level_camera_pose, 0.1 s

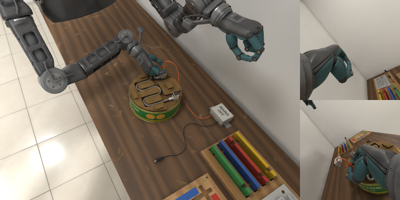R 88 702 715, 90 44 -1, -1 0 -100, 3, tips 17 34 107, 19 57 107, 7 46 62, -10 43 56. L 280 401 441, 45 76 -46, -46 64 62, 0, tips 17 -41 104, 19 -51 106, 7 -44 64, -10 -43 56. Base. Camera 826, 2 79 61, 100 -3 0
R522676429590544499499500400003t500500500i500500500m500500500r500500500 L570600360545576454454564562000t500500500i500500500m500500500r500500500 B500500500

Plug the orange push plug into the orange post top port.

R522676428590544499499500400000t501505498i501494496 L570600360546576454454564562000t501500500i501500500m500499497r500499498
